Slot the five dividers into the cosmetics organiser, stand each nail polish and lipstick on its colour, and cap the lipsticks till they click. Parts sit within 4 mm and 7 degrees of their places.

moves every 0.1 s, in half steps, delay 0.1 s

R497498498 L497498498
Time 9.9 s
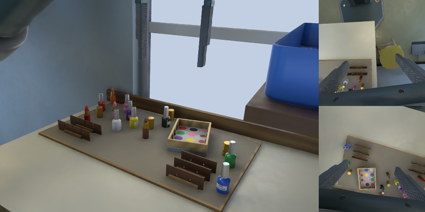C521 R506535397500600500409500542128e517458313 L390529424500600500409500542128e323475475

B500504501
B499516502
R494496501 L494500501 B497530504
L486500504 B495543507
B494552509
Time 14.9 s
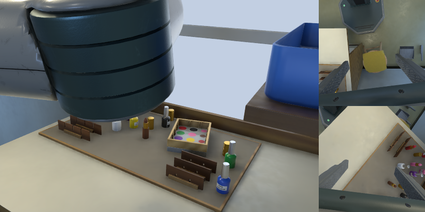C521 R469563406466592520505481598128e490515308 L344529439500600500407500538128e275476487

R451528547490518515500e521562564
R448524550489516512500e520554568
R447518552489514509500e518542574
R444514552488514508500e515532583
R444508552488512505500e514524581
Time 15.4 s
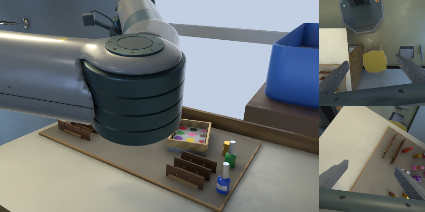C521 R458569417460590517519490598128e494526323 L344530439500600500407500538128e275475487

R445506550487512502500e511514584
R447502549487510499500e510506583
R448498545487510497500e507498583
R451496544487510494500e504494586
R453494541488510492500e503484582
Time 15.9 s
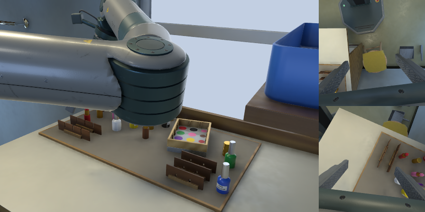C521 R447570427462592510527501596128e496527341 L344529439500600500407500538128e275475487

R456492538488510489500e500478582
R461488535489510488500e497470580
R464486532489510488500e495464575
R468486528491510486500e493462571
R472486526492512485500e490458566 Le499502502
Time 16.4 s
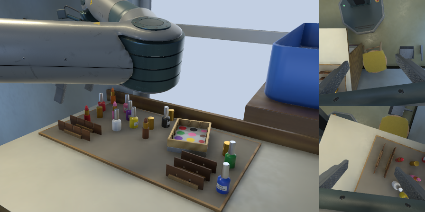C521 R438568436472596504536507593128e495521358 L344529439500600500407500538128e275475487

R476484524493510483500e489456562
R480484523495510482500e488458556
R483482520495510482500e486452552
R486484517496510483500e485454548
R488484514496510483500e487456539
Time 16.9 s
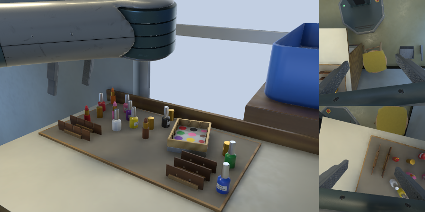C521 R435565440483599501543506590128e493511370 L344529439500600500407500538128e275475486

R492486512498510485500e484462539
R494484510498510485500e485464535
R496486510498510487500e486464528
R496486507498508487500e487464524
R499488504499506489500e489470519
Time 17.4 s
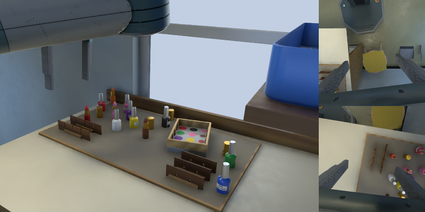C521 R434562443494600500550503586128e490502376 L344530439500600500407500538128e275475486

R499488504501506490500e490478518
R500490503501506493500e491482513
R499494502500504494500
R499494502
R497496500
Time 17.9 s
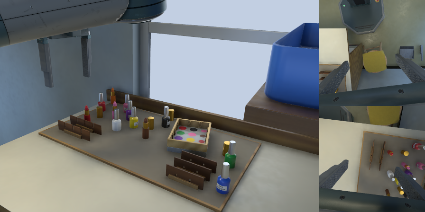C521 R434561444500600500553500585128e488498378 L344530439500600500407500538128e275475486

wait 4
R496496499
R494496498
hold
hold
hold
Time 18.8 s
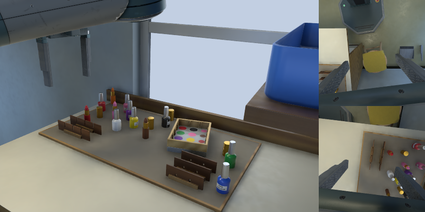C521 R434561444500600500553500585128e488498379 L344529439500600500407500538128e275475486

E497499
E480491
E456479
E437470
E438471
E458480
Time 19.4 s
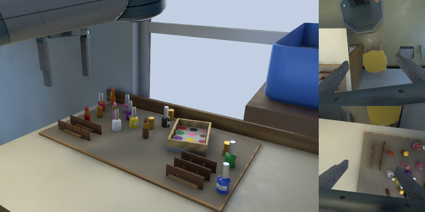C521 R434561444500600500553500585128e488498379 L344529439500600500407500538128e275475486

hold
hold
hold
hold
hold
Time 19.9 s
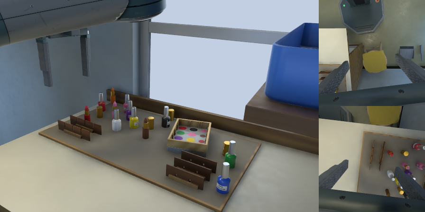C521 R434561444500600500553500585128e488498378 L344529439500600500407500538128e275475486

hold
R498520499500500500460
R498546499501500498460
R499578497501500498460
R497598497501500498460e505546509
R497612497500500500460e505550509
R496610498500500500475
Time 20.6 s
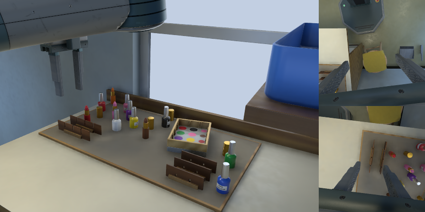C521 R434577444500600500553500585037e489506380 L344529439500600500407500538128e275475486

R496594498
R496572498
R496542498
hold
hold
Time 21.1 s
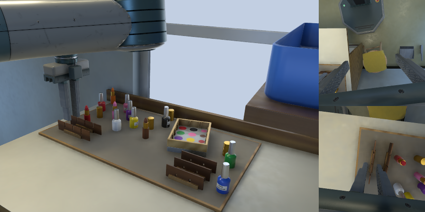C521 R434592444500600500553500585024e489513381 L344530439500600500407500538128e275475486

hold
R501522498
R501544498
R501554498
R500544500
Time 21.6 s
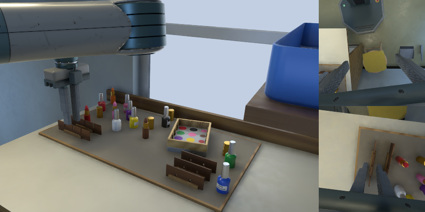C521 R434597443500600500553500585024e490517381 L344529439500600500407500538128e275475486

R500526500
hold
hold
hold
R498498499500502500476
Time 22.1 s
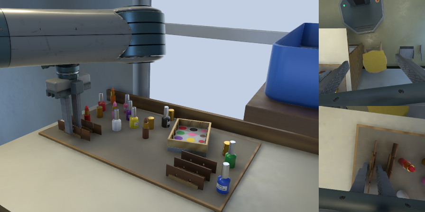C521 R434602444500600500553500585024e490518381 L344529439500600500407500538128e275475486

hold
hold
hold
R496496498
R498480499
R501462498500504500500e502474496
